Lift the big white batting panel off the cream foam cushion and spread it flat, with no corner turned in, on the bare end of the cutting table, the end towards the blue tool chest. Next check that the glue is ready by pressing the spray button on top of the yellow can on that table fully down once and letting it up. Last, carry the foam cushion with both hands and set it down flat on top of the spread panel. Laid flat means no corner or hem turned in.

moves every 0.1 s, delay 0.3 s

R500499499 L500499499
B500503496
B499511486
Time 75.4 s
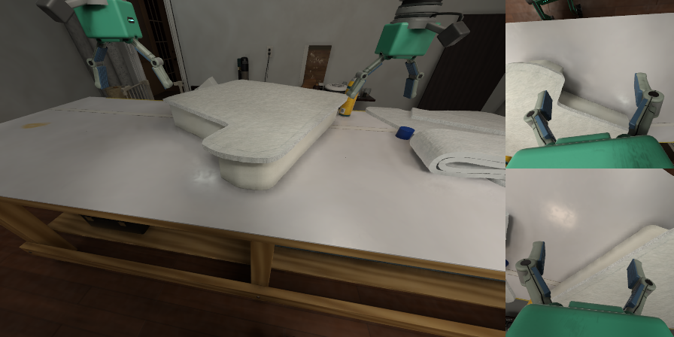C538 R577529353500600500400500500116e576463268 L440522346500600500400500500116e405467268

B499523473
B499535460
B499545448
B499553439
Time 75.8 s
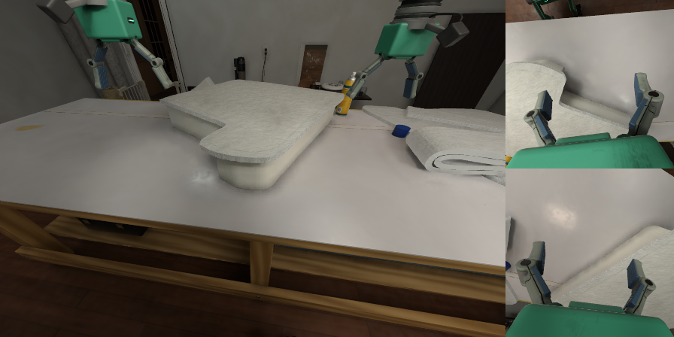C538 R577529353500600500400500500116e575463268 L440522346500600500400500500116e404467267

B500558432
B500560427
B500561425
L503498499 B500561427
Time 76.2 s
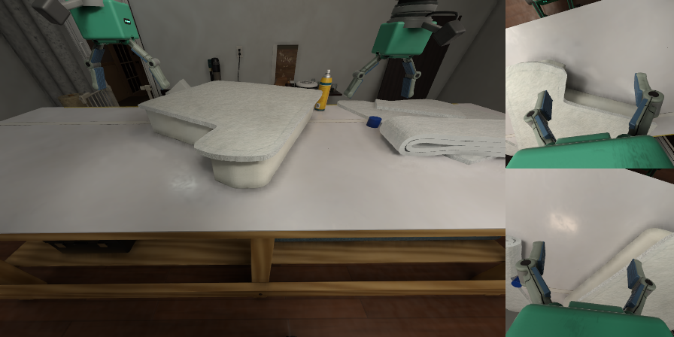C538 R575529353500600500400500500116e575463270 L438522346500600500400500500116e404467266

B501558430
B500553436
B500546445
B499537456
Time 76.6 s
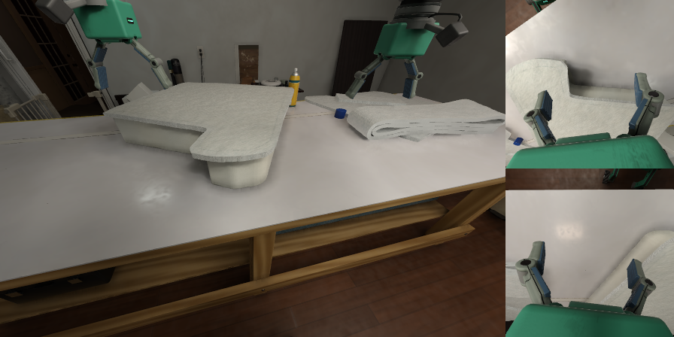C538 R577529353500600500400500500116e578463270 L440522346500600500400500500116e407467266

B499526468
B499515481
hold
hold
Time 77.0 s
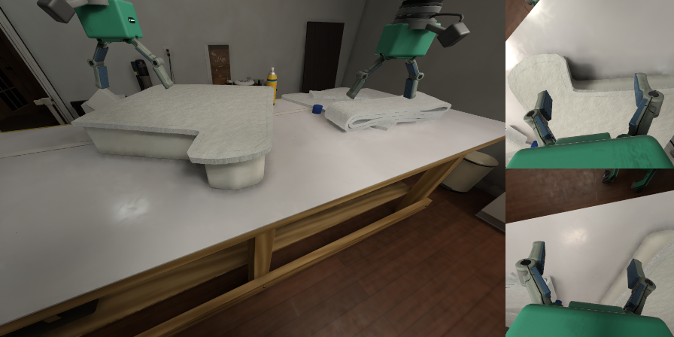C538 R577528353500600500400500500116e579463269 L441522346500600500400500500116e408467267

hold
R501498498
hold
hold
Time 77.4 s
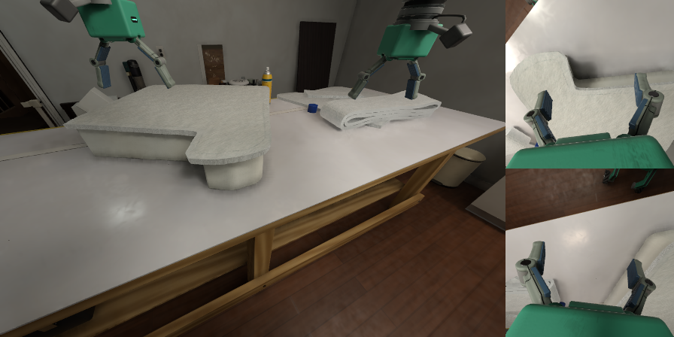C538 R578529353500600500400500500116e578463268 L442522346500600500400500500116e407467268

hold
hold
hold
hold
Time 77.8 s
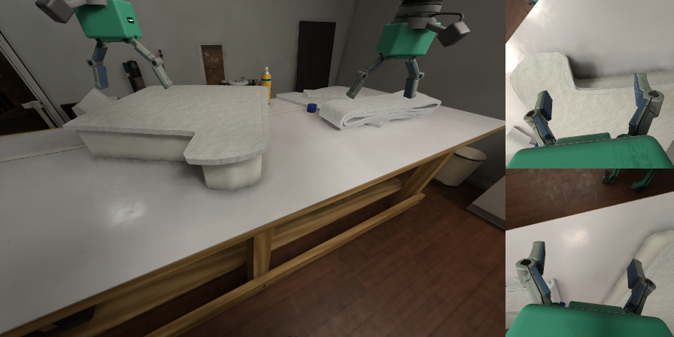C538 R577529352500600500400500500116e576463268 L440522346500600500400500500116e405467268

R499499498501498500460 L498499499502502499460
R497500497501496500460 L495500500504505498460
R494500495502494500460 L492500500507508498460
R493501495504491499460 L489501500509511497500
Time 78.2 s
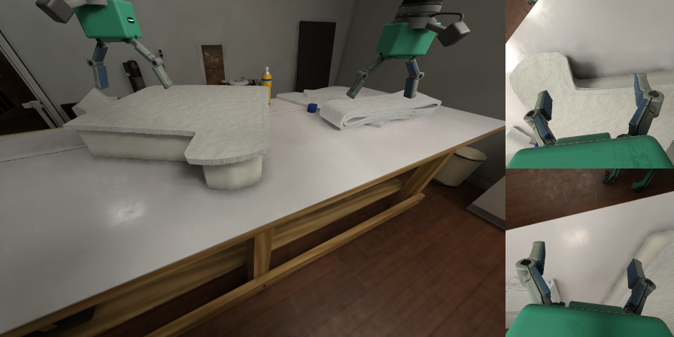C538 R577529352500600500400500500116e576463267 L440522346500600500400500500116e405467268

R492501495504490499461 L487502501511513496500
R490501494504489499500 L485502501512513495500
R490502494504489500500 L485502502512513495500
R491502494505489500500 L485503502511514496460
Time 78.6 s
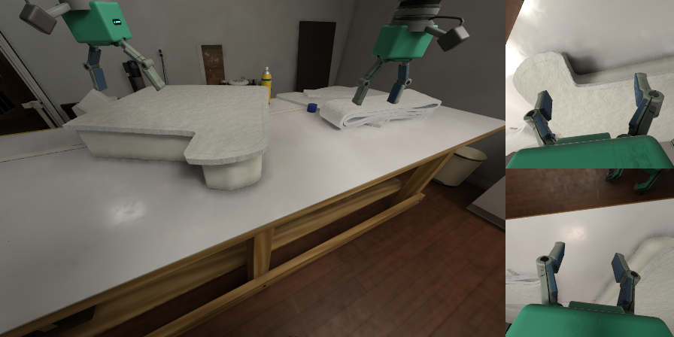C538 R574530351501600504401501489076e576462265 L436523347505599511401504514116e398467264

R491501494505489500500 L486502502512514496472
R490501494505489500500 L485502501512513496500
R490502494506488500500 L485502501512513497500
R490503494506488500500 L485502502513513497500
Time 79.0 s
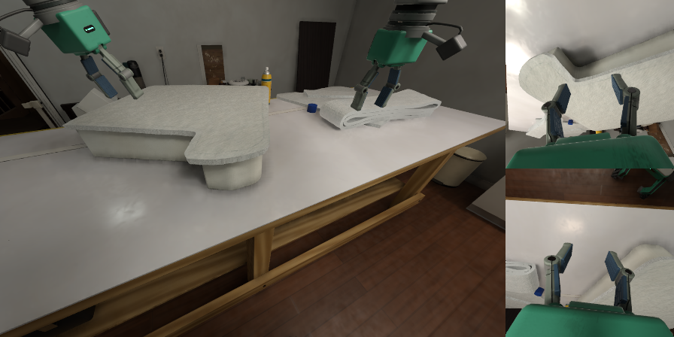C538 R570531349500599511404503472056e577459261 L430525348516595526407506535064e385471259

R490502494506488500500 L485503502513513497500e468526492
R489502494506488500500 L484503502513513497500
R489502493507487500500 L482503502513513498500
R488503493508486500500 L481503502514512499500
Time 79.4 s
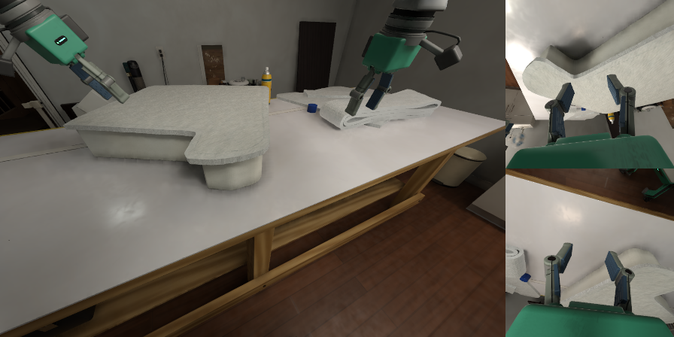C538 R565532347498598519410507456056e579457256 L423526350527588539416502554056e372478253

R488503492508485500500 L481503502515511499500
R487503492509485501500 L480503502515510498500
R486503492509485502500 L479504502514509499500
R486503492509484502500 L478504502514508500500
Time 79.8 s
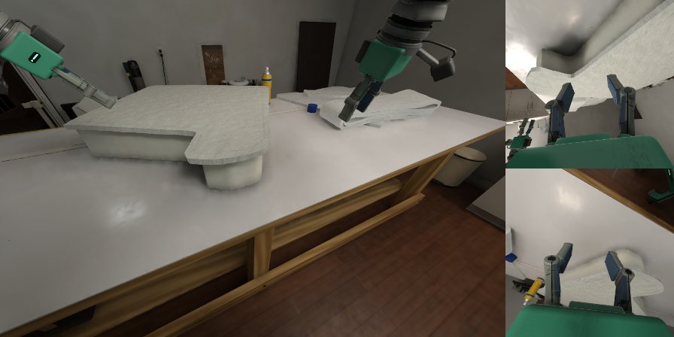C538 R560534345494596529421513440056e582456251 L415528351538578550428492568056e359491248

R486503492509484502500 L479504503513506501500e482535492
R486503492509484503500 L479504503513505501500e484537493
R486503492508484504500 L478504502512503500500e487533492
R486504492508484505500 L477504502512501500500
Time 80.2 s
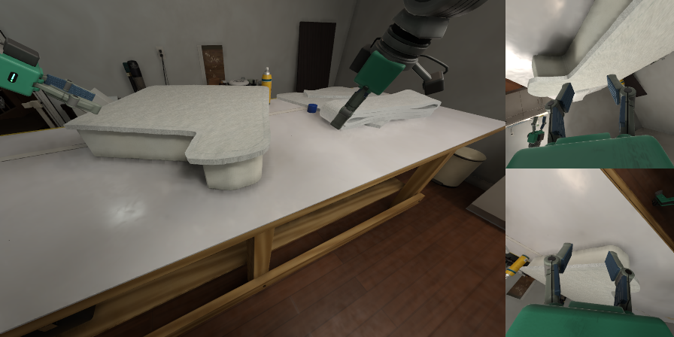C538 R553536342484591539437521425056e588455247 L405531353547566559437478574056e349505243

R485504491508484505500 L478503503513500499500
R485504491508485506500 L478504503513499499500
R485503491508485506500 L477504502513498498500
R485503491508485506500 L477504502513497496500
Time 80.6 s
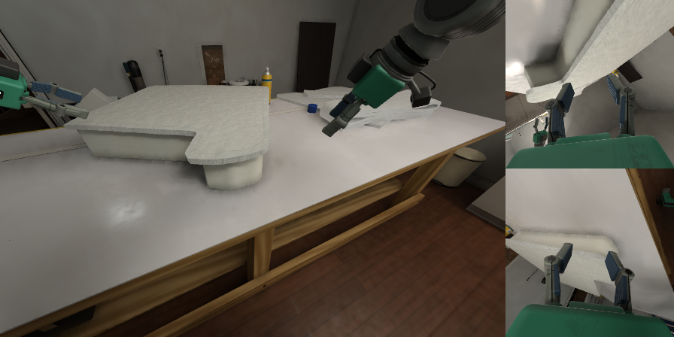C538 R547538339469584544455528415056e598457246 L395533354549554569440464571056e343519239

R485503491508485506500 L477503503514497493500
R485504491508485506500 L477503503515496492500
R485504492509486506500 L477503503515494493500
R485503491510487506500 L478503502515493495500
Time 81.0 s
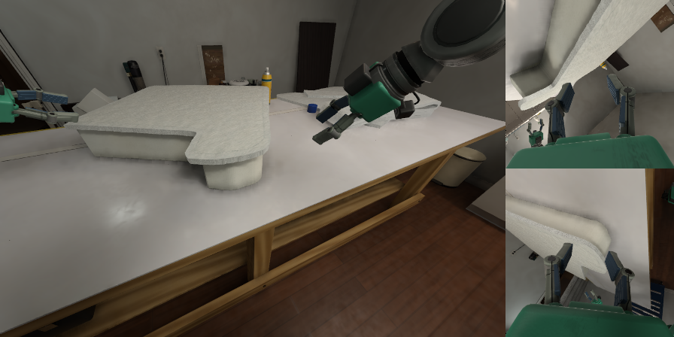C538 R539540336452576545472536411056e610462249 L385536356549537579436454561056e340532233

R484503490512488505500 L478503502515492498500
R484504490513488505500 L479503502514490500500
R484504491513488505500 L478503501513489501500
R486505493513489504500 L478503502513489503500
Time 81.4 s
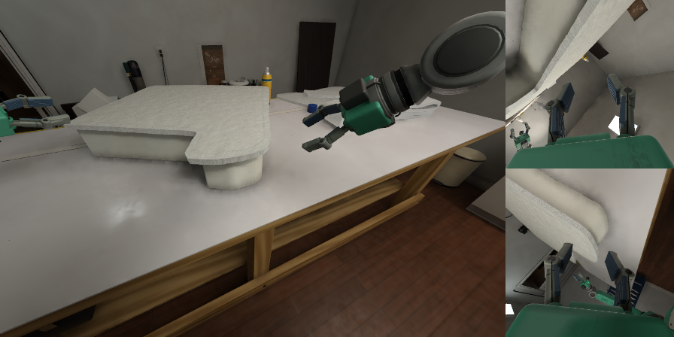C538 R532542332438565544487547413056e621470254 L374538358544513589427448544056e339543228

R489506497513492503500 L478503502512488504500
R491508500513494502500 L476503502511487505500
R494509502513496501500 L477505502510488507500
R496510504512498500500 L480505503508489509500
